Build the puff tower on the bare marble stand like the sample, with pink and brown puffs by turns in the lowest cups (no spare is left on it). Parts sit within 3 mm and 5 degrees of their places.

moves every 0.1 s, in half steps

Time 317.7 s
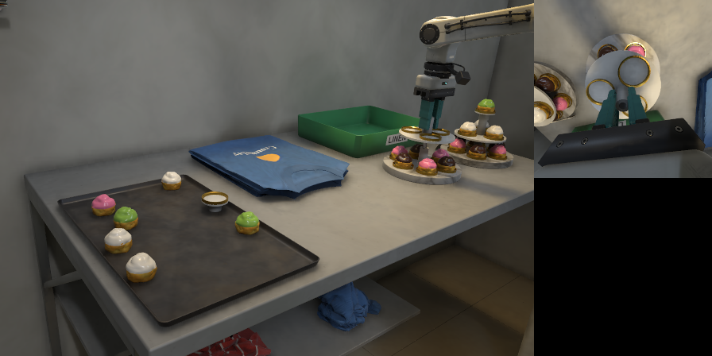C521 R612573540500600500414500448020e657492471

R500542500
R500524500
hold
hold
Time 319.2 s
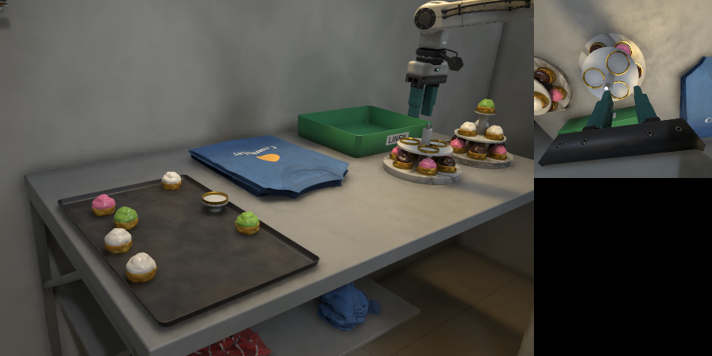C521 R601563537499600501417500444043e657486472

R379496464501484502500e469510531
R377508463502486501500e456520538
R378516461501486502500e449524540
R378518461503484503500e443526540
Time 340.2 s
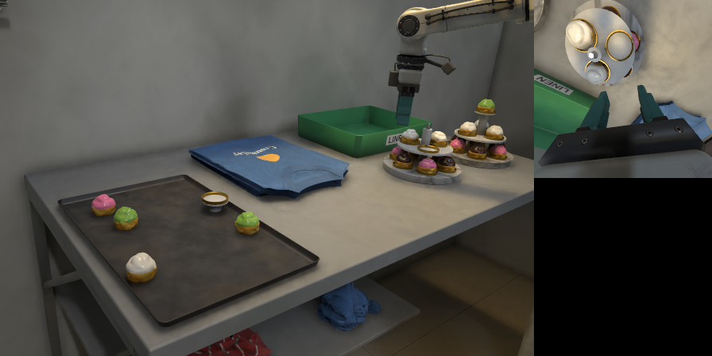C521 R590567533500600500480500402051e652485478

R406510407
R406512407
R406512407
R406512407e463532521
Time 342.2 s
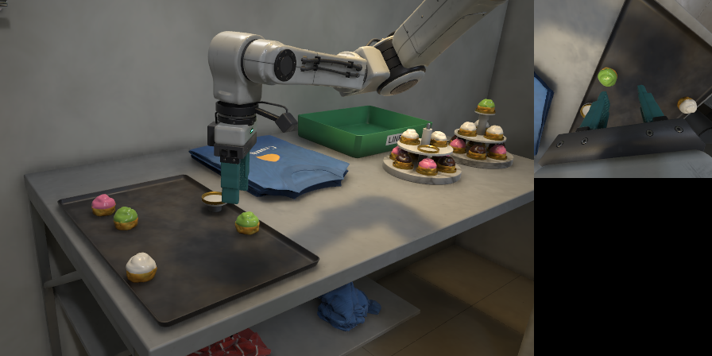C521 R492580433501600500480500402051e564526479

R405510409e388504441
R406512407e391498436
R407512409e397492431
R414516415e408490428
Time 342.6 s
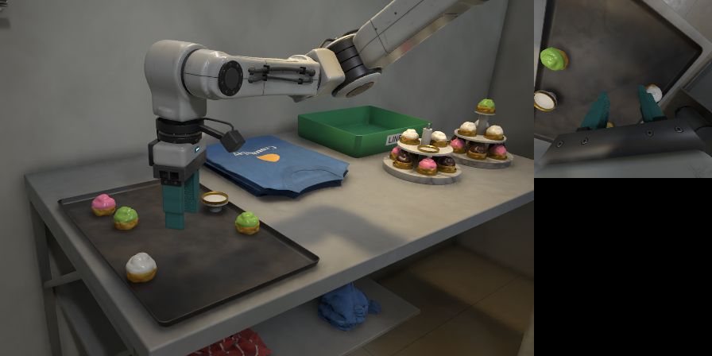C521 R473582413501600500480500402051e541525465

R423524426e425490433
R449530452
R474530480
R490518497
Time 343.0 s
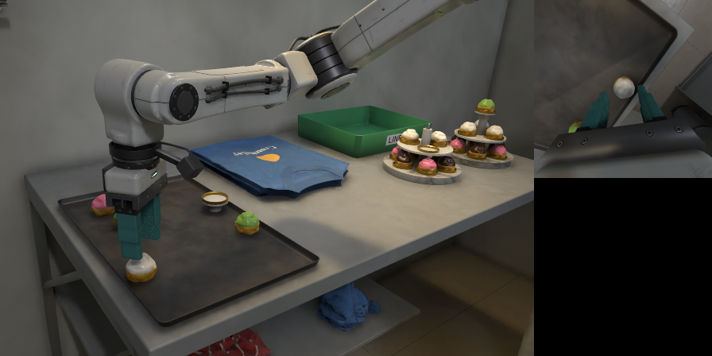C521 R462588402501600500480500402051e530525453

hold
R500500500
R500500500
R500504500
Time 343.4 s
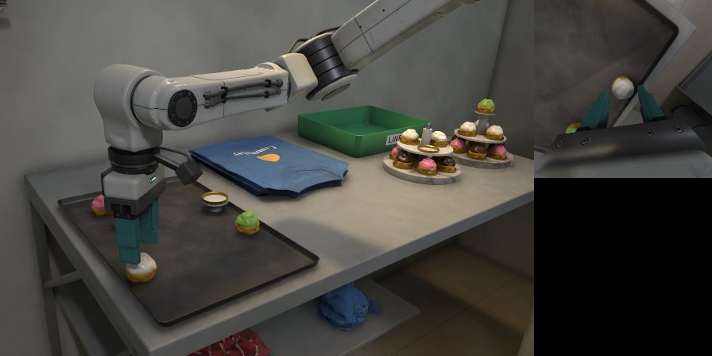C521 R462589402500600500480500402051e530525453

R499518502
R498534499500500500497
R498536499
R500526500
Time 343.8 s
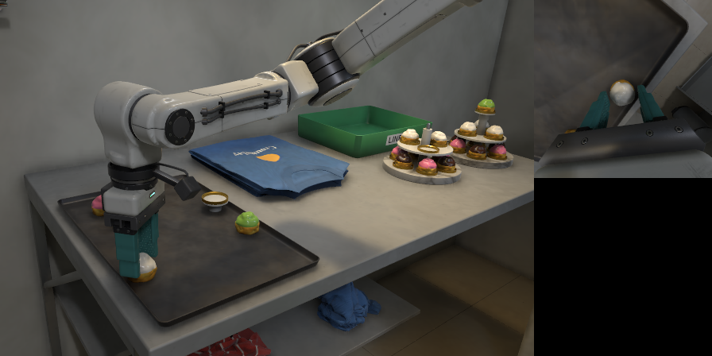C521 R461596402500600500480500402050e531527451

R500514500
R500504500500500500497
R500500500
R502500501500500500497
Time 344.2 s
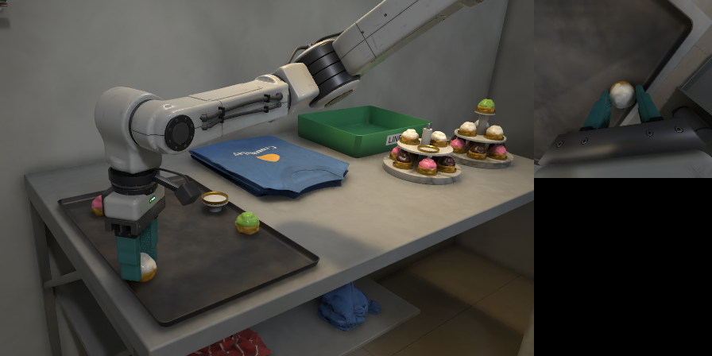C521 R461597402500600500480500402043e531527451

hold
R500500500500500500497
R502496501
R512482510500502500500
R525468522500504500500e522496533
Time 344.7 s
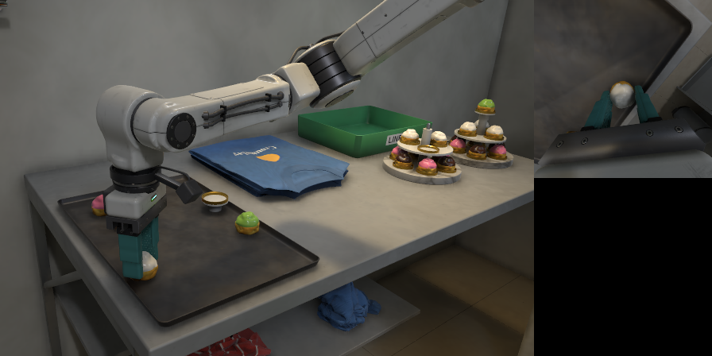C521 R462595403500600500479500402042e532528452

R550464543500508500500e547502553
R574464562500512500497e576514563
R591470575500516500500e598520565
R598476581500516500500e607518561
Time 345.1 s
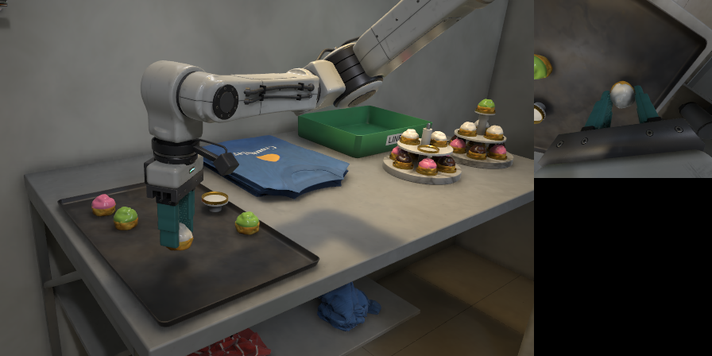C521 R476588415499600500471500404041e546530464

R600480582501516498500e613512557
R600482582501518498500e615506549
R599480584501518498500e616498545
R601480584501516498500e620492540
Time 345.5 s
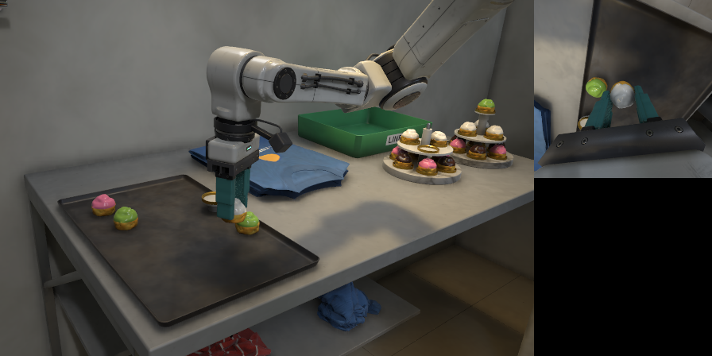C521 R497584432499600500460499408041e571531476

R601480584501516498500e621484534
R599482584501516498500e623476528
R599482584501518498500e623470522
R601480583501518498500
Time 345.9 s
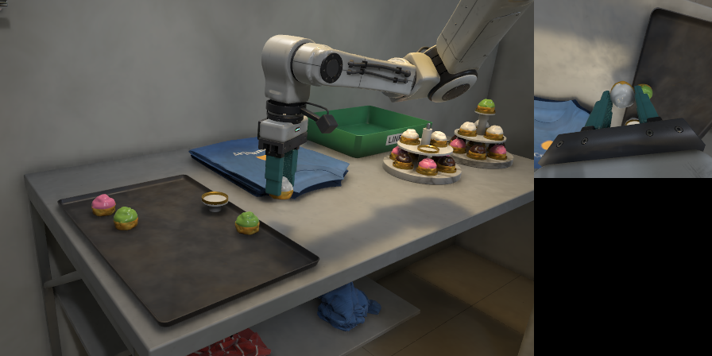C521 R517580450499600500449500414041e597527482

R601480583501516498500
R599480584501516498500
R599480584501516498500
R600480582500516500500
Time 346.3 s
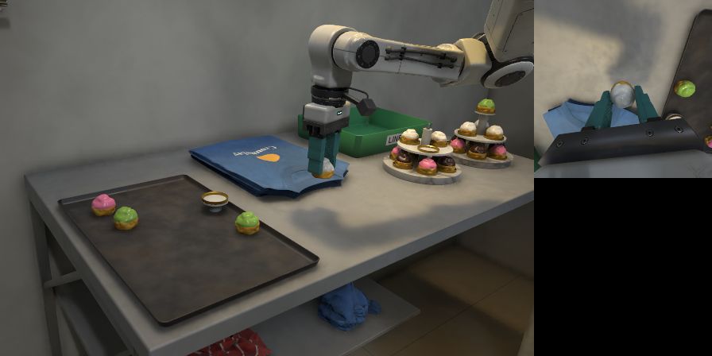C521 R538576468500600500439500421041e623518482

R600480582500518500500
R599480584501518498500e595446471
R599480584501516498500e585446470
R598480581500516500500e576450465
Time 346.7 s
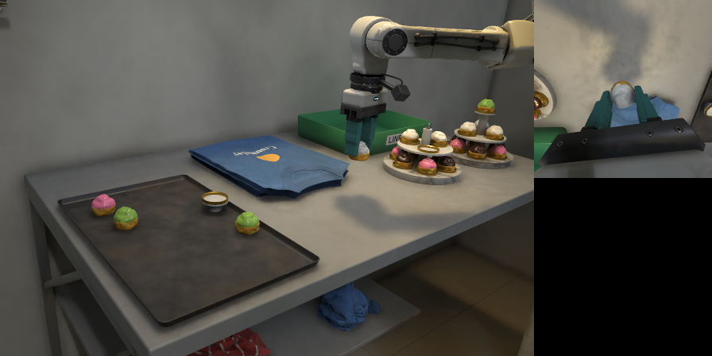C521 R559572486500600500430500429041e644508475

R598480581500516500500
R600480582501518498500
R598480581501518498500
R598480581500516500500
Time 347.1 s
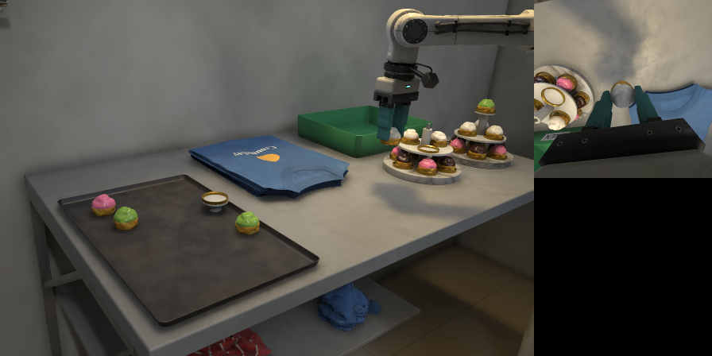C521 R580567504500600500421500439041e657499468

R597480583500516500500
R599480584500516500500e525464484
R598484581502516501500e520466489
R594494578502516499500
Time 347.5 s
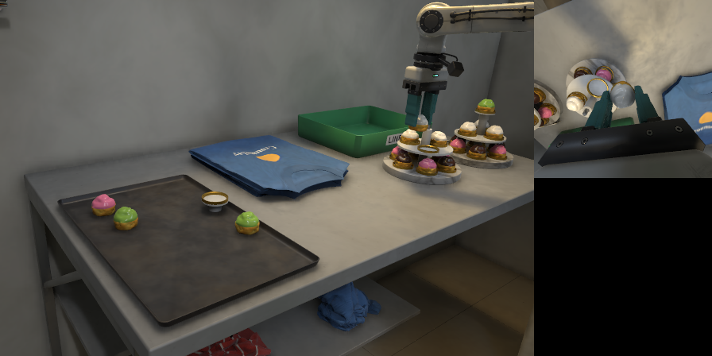C521 R600564522500600500415500448041e663492464

R571528557501512498500
R540560534500508500500
R517566515
R503548503
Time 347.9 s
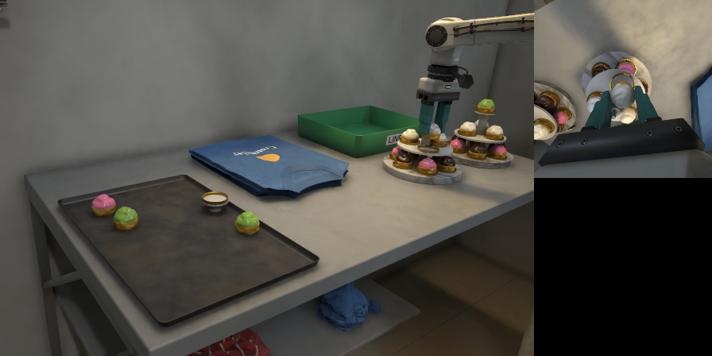C521 R611573531500600500411499454041e661496463

R500524500
hold
hold
hold
R498502499
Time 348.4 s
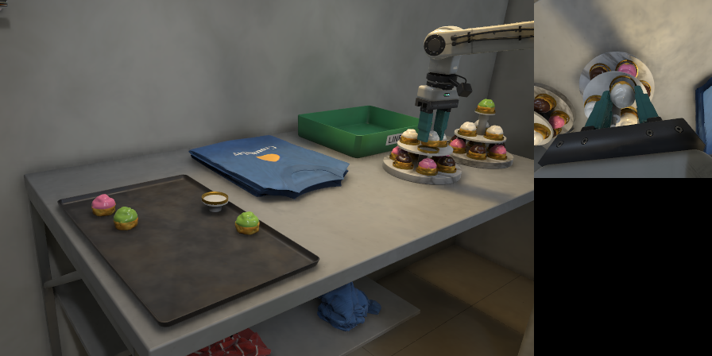C521 R611576531500600500411500454041e661498463

R498506499
R498508499
R500510500
R500510500
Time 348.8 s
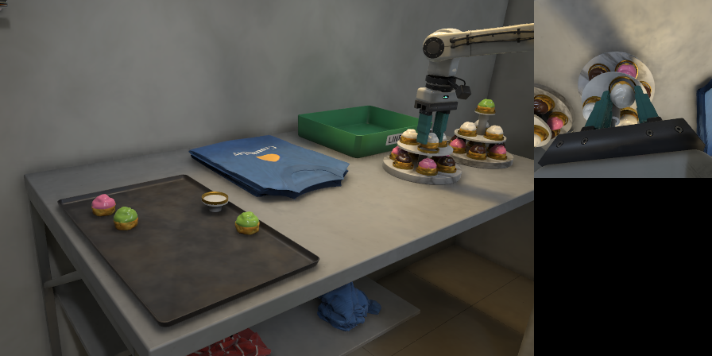C521 R610578531500600500411500454041e660499463

R500510500
R500508500500500500510
R500506500
hold
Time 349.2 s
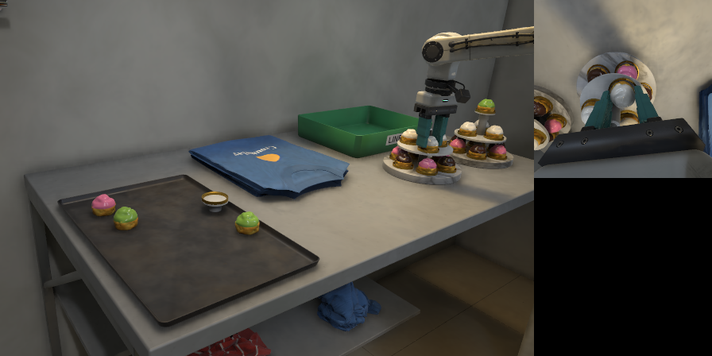C521 R611580531500600500411500454041e660500463

hold
hold
hold
hold
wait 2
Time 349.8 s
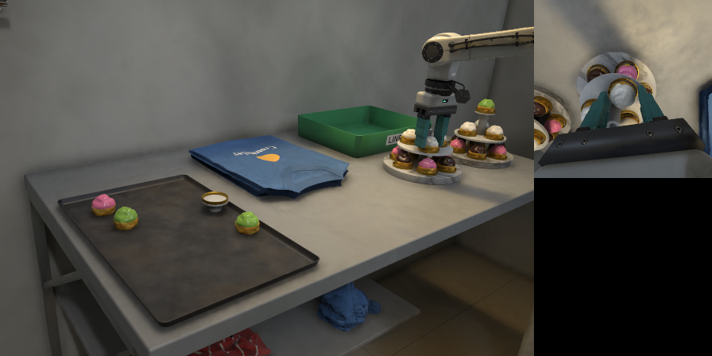C521 R610580531500600500411500454051e660500463

R501478498
R497454497e512468503
R482432491
R462426481500500500515
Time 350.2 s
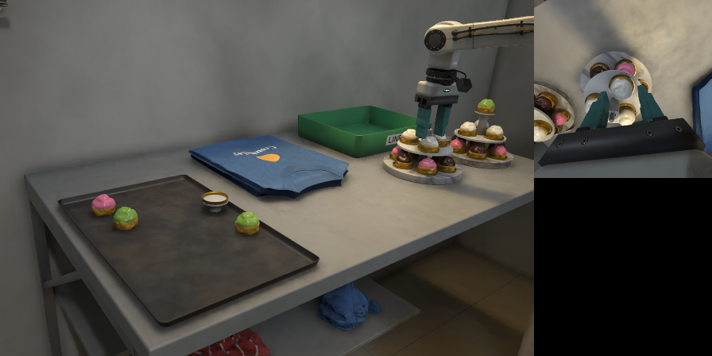C521 R610574530500600500411500454051e662495464

R427452463
R398488448
R381512442e464528531
R384518440e457530536
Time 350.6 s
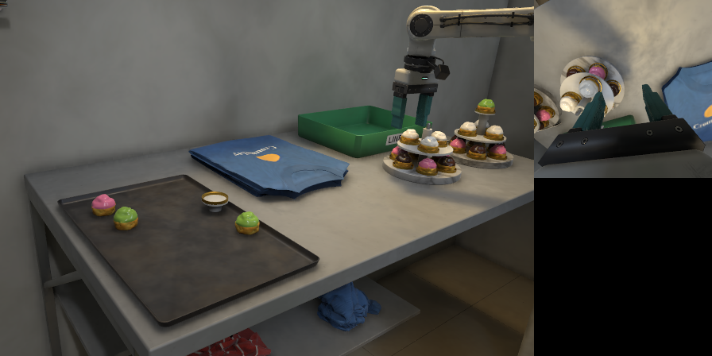C521 R590566520500600501411500454066e658496468

R384520440e447536539
R383520442e439540541
R384520440e430542541
R384518440e425542539
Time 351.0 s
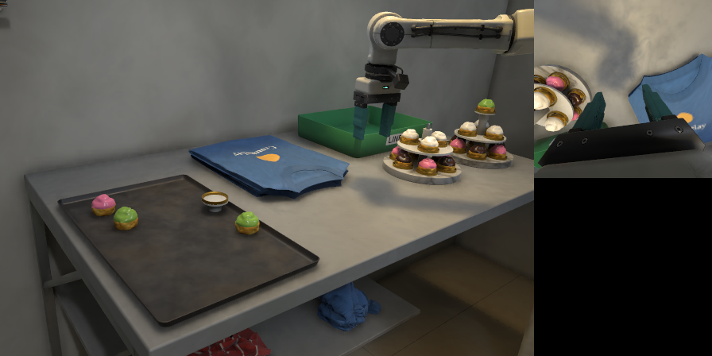C521 R565571507500600500411500454066e645504476

R384520440e416542539
R383520442
R383518442
R383518442
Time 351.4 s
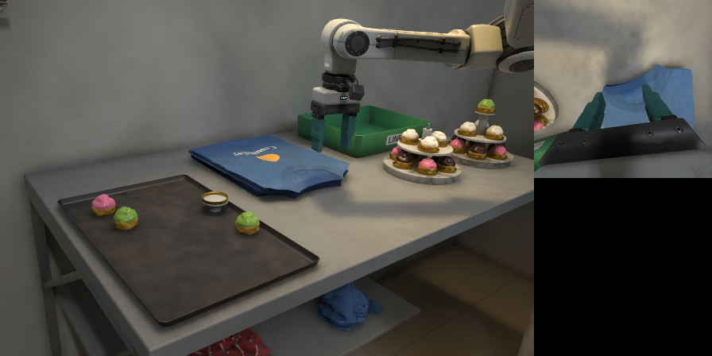C521 R541575494500600500411500454066e626513484

R386520441e392534522
R386520441e387528516
R383518442e385526509
R383518442e381524502
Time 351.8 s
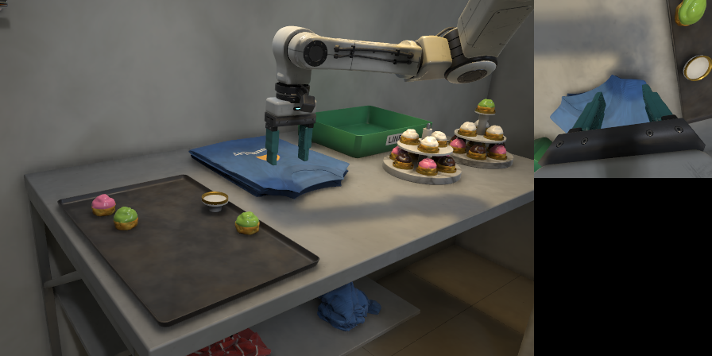C521 R519579483500600500411501454066e602520487

R383518442e381520496
R385520443e383514488
R393524445e391512482
R407526453e405508477
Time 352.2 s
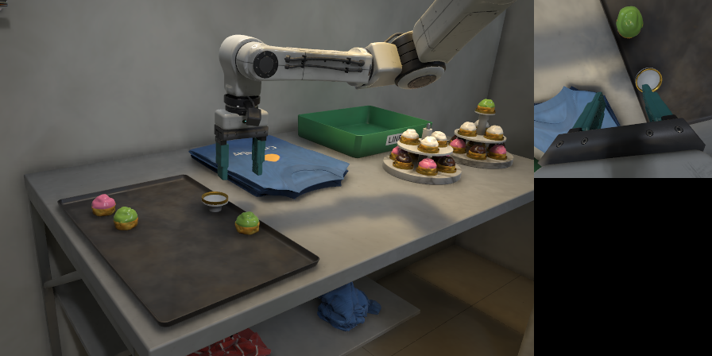C521 R492584469501600500411501454066e576523484

R436528469
R463528483
R485518496
hold
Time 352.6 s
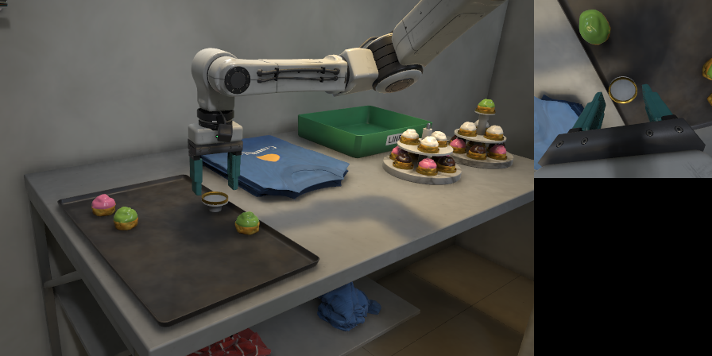C521 R483589464500600500411501454066e567525480

hold
hold
R502518501500500500497
R502536501500500500495
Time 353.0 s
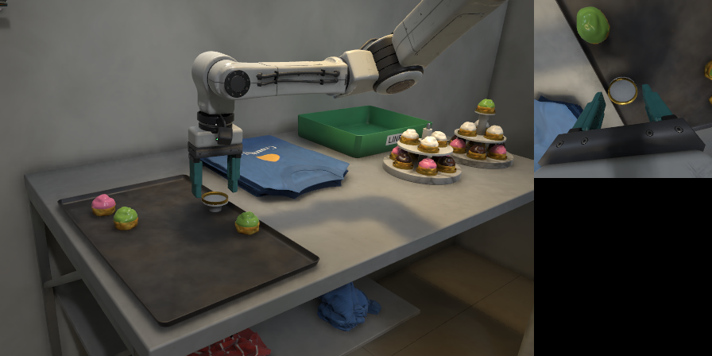C521 R483592464500600500411500454066e567525480

R502536501
R500524500
R499514502
R500506500500500500495
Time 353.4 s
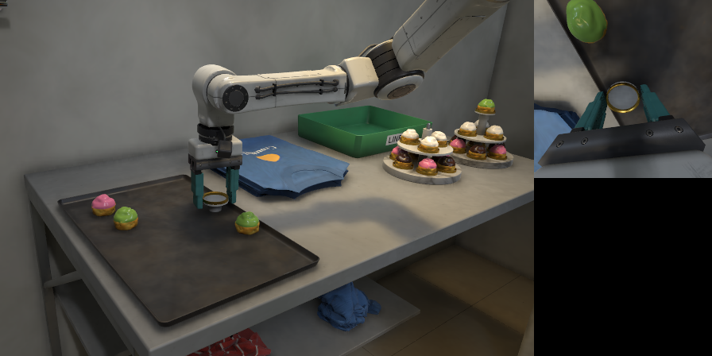C521 R483597464500600500411500454057e567527478

hold
R500498500500500500495
hold
R500500500500500500495
R502496501
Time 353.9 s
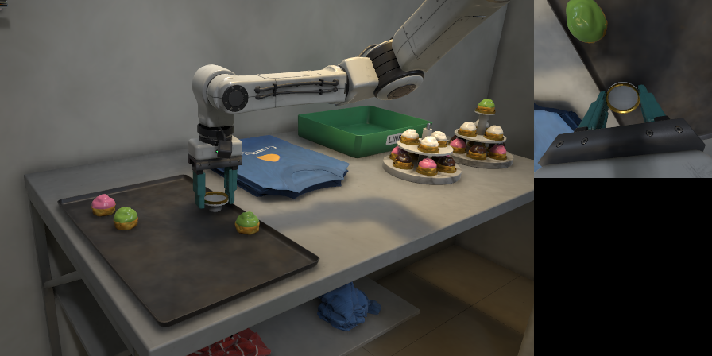C521 R483597464500600500411500454053e567528478

R508476502e507490512
R516454509e517482521
R543438525e544480529
R570430540e572480531
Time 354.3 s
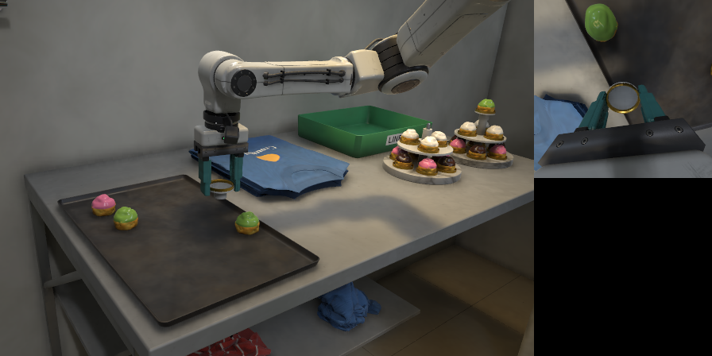C521 R487588467500600500411500454053e572525482

R591438553e595478531
R604450558e608478524
R611462562e614478515
R615470565e614476507
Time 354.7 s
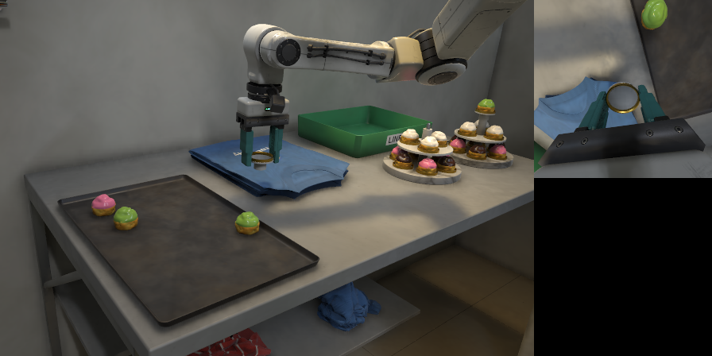C521 R508577479499600500411500454053e594520487

R615476565e614474501
R615478565e612472492
R615478565e608468487
R615478565e603464481
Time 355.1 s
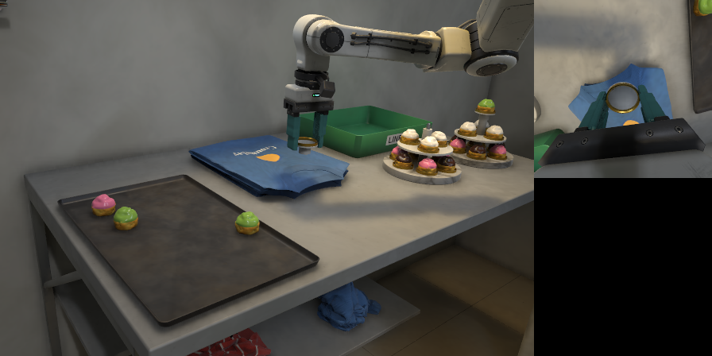C521 R532572493500600500411500454053e618514486

R615478565e598464476
R615478565e591462472
R613478563e583462469
R613478563e576462467
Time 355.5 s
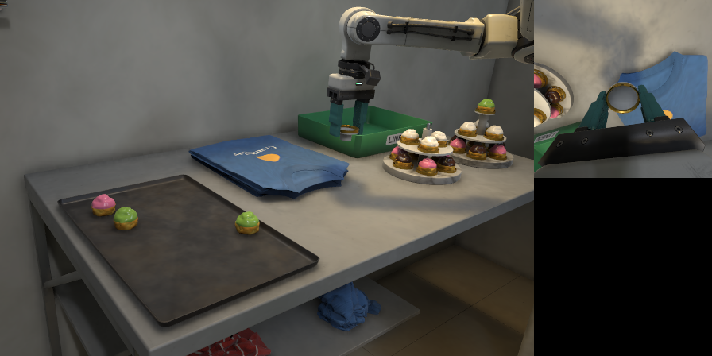C521 R556568507500600500411500454053e638507481

R613478565e569460468
R612478567
R613478565
R613478563
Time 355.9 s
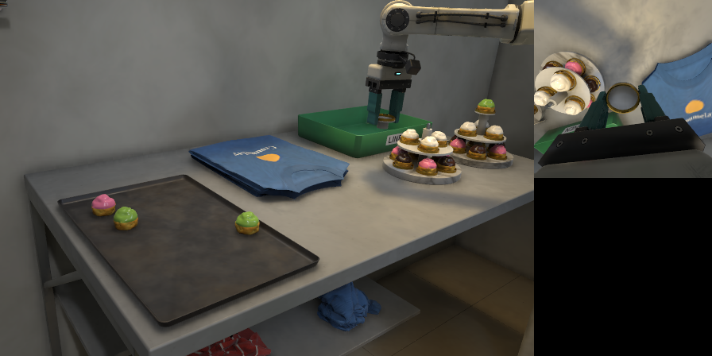C521 R580563521500600500411500454053e651499474

R613478565e538464477
R611480564e533464480
R607488561e523472486
R595498554
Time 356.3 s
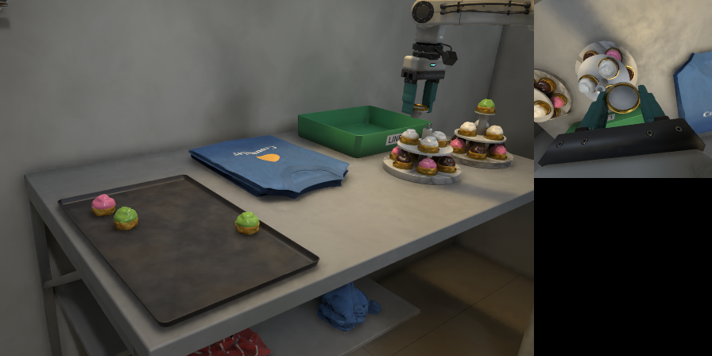C521 R603560535500600500411500454053e658492470

R563514536
R529526516
R507520504
R502506501
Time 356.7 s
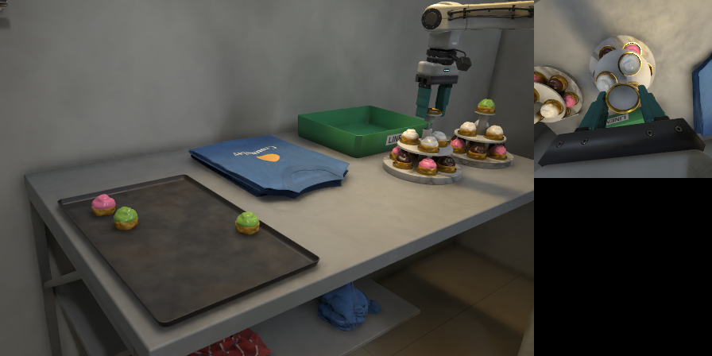C521 R612563540500600500411500454053e658493469

hold
hold
R500500500
R500504500
R500506500
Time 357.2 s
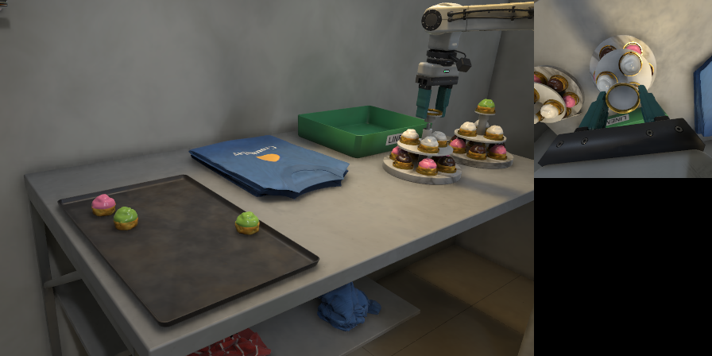C521 R612564541500600500411500454053e658493469

R498508499
R498510499
R501512498
R501512498
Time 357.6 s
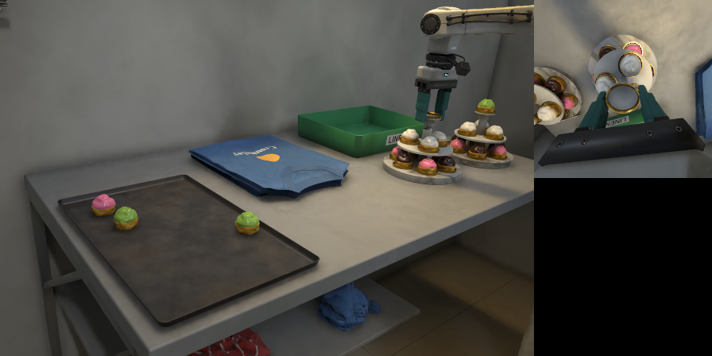C521 R612566540500600500411500454053e658495469

R500512500
R500510500500500500510
R500508500
R500504500
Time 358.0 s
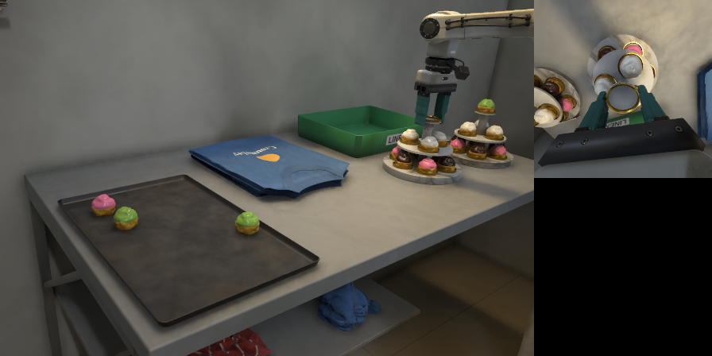C521 R612568540500600500411500454057e657496469

R500502500
hold
hold
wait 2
R500476500
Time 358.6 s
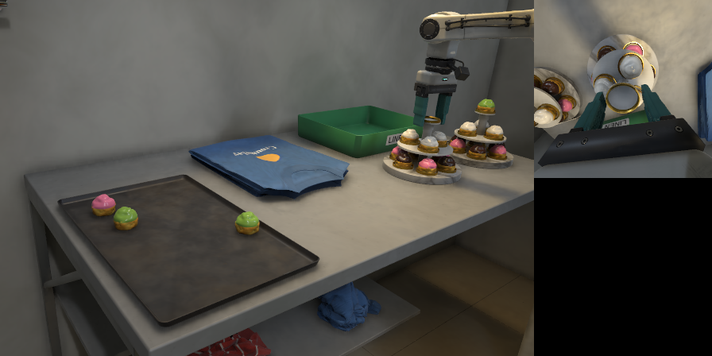C521 R612568540500600500411500454063e657496469

R495456496500500500497e510472503
R472450475
R441460450
R418482429
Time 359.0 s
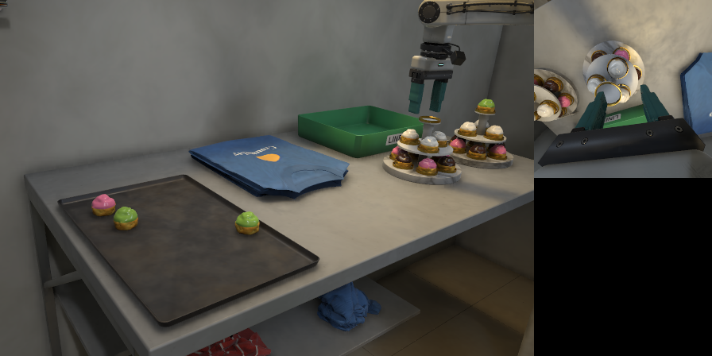C521 R604559533500600501411501454060e659492468

R406506420500500500497e492520500
R401520416e484528506
R399524416498500499497e476534512
R400526414498500501500e469540514
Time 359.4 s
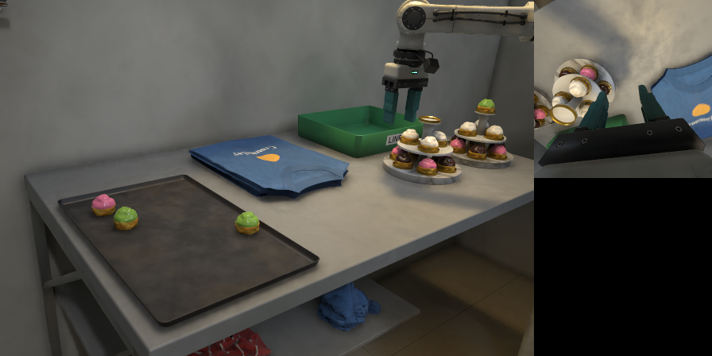C521 R583563515501600500411501454054e656498469

R399524416499500502497e462540518
R401524416
R401524416
R402524414
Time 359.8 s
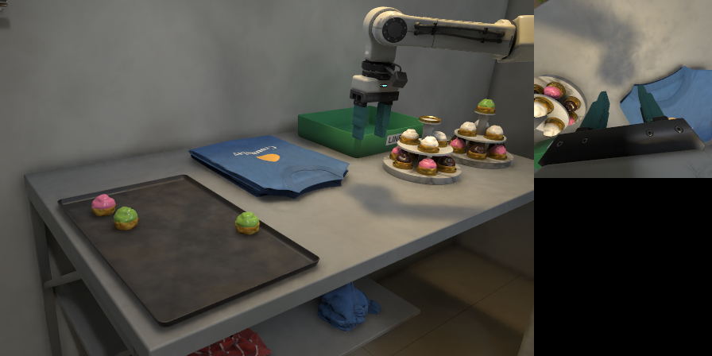C521 R562568497500600500411500454051e646507473

R402524414
R401522416e419546529
R401522416
R401524416
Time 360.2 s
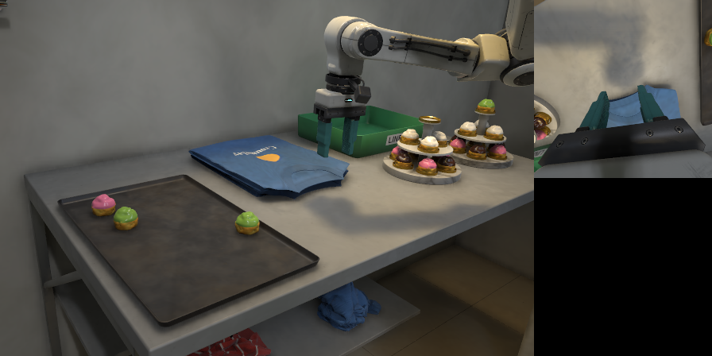C521 R541573479500600500411500454051e629518479

R399524416
R399524416
R401524416e386526514
R403524417e382508519
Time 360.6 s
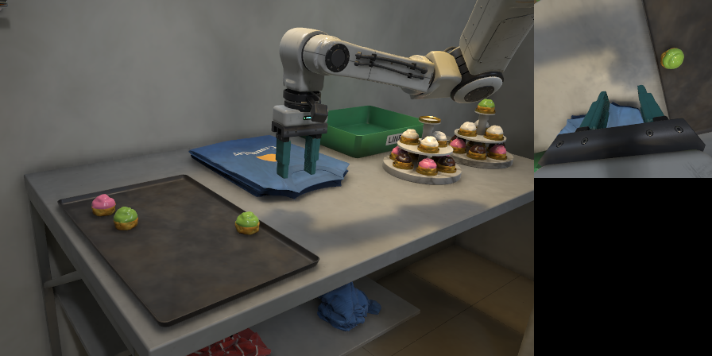C521 R520579460500600500411501454051e606527480

R403524417e383516502
R408528422e391528480
R421534432e410528473
R450538457
